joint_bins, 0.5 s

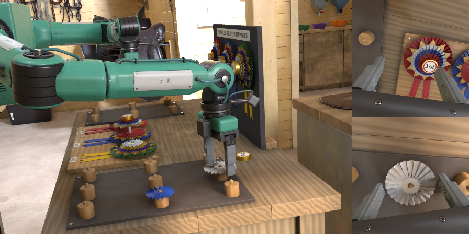R joints 68 62 -74 76 81 -84 -1, 629 -532 925, 0 0 -100, 24 -97 0, 86. L joints 84 32 -84 116 -93 95 -96, 482 78 1035, 0 0 -100, -1 -100 0, 80. Torso joints 687. Base. Camera 401 -1429 1281, 14 96 -24, 98 -17 -8

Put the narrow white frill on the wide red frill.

129 128 128 128 128 127 126 164 128 128 128 128 128 128 128 186 128 128 128 128
